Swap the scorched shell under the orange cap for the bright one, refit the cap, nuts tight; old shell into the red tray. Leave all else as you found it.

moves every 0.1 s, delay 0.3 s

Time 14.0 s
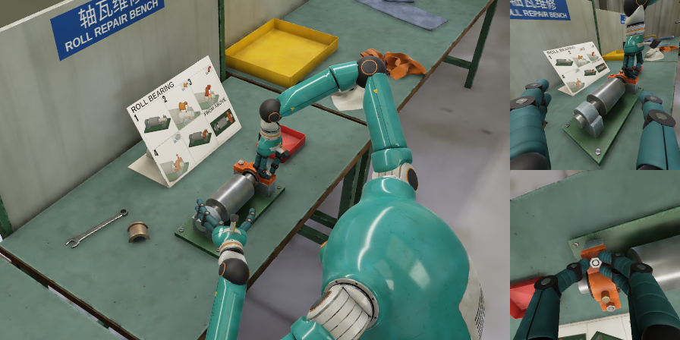C540 R516780589500600500427500432011t500484646i512512647m488512647e585693598 L486758522487507599597523511126t500575645i512426647m488426647e487787398

R501501500500499500500t500506499i500495499m500498499
R501501500500492500500t500508498i500493498m500497498
R500500500500482500500m500496498
R500500500500465499500
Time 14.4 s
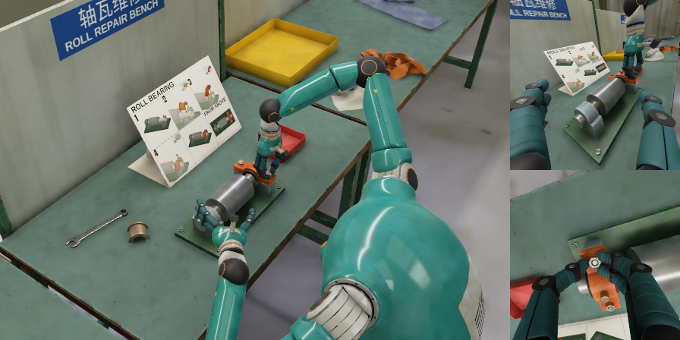C540 R516780589500600500427500432010t500483646i512511647m488511647e585693598 L486758522487507599597523511126t500575645i512426647m488426647e487787398

R500500500500451499500t500507497i500493497m500495498
R500501500500445500500e503510508
R500500500500443500500t500508497i500492497
R501500501500442500500m500494498
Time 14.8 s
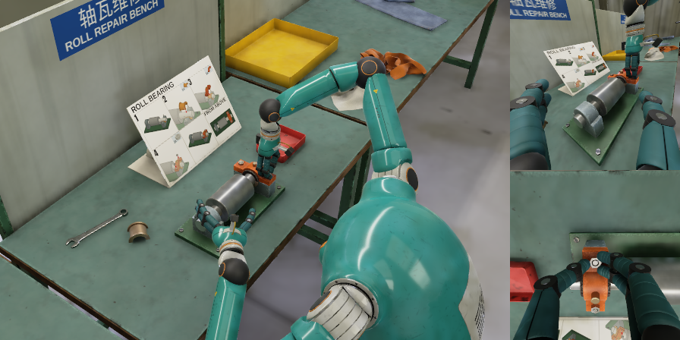C540 R516780589500600500467500406009t500484645i512511647m488510646e585695599 L486758522487507599597523511126t500575645i512426647m488426647e487787398

R500501501500443499500
R500501500500443499500
R500500500500443500500e502508505
R501500501500443500500
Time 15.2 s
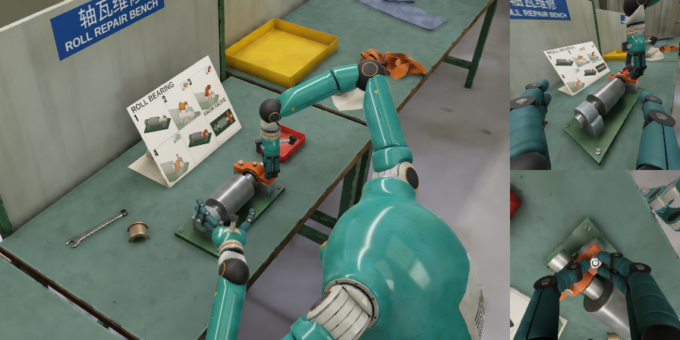C540 R516780589500600500549500413008t500485645i512511647m488510646e586698601 L486758522487507599597523511126t500575645i512426647m488426647e487787398

R501501501500443500500
R500501501500443500500
R500501501500443500500
R500501501500443500500e501506503
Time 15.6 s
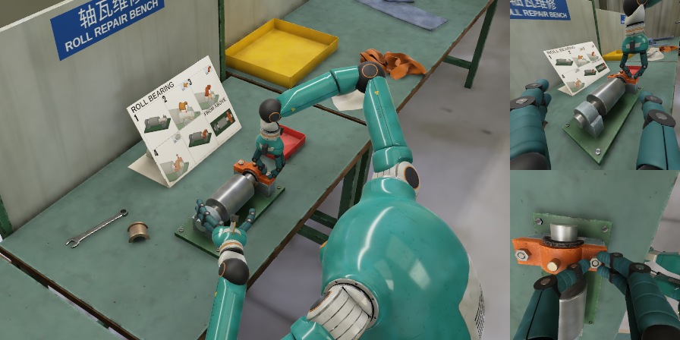C540 R516780589500600500598500479008t500485645i512510647m488510646e586701603 L486758522487507599597523511126t500575645i512426647m488426647e487787398

R500501501500443500500
R500501501501443500500
R500500501501443500500
R500501501500443499500
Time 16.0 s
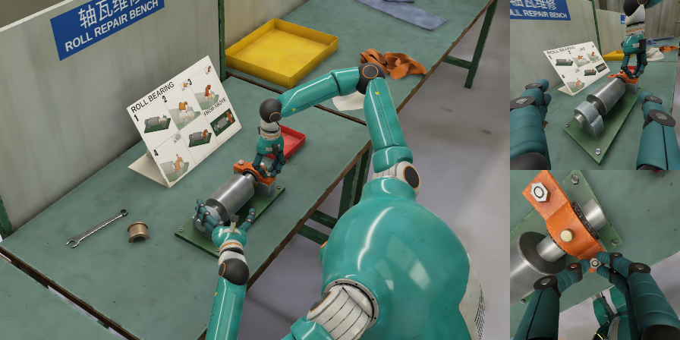C540 R516780589500600500580500560008t500484645i512510647m488509646e587703604 L486758522487507599597523511126t500575645i512426647m488426647e487787398

R500501501500444499500e500505503
R500501501500443500500
R500501501500443500500
R500501501500443500500
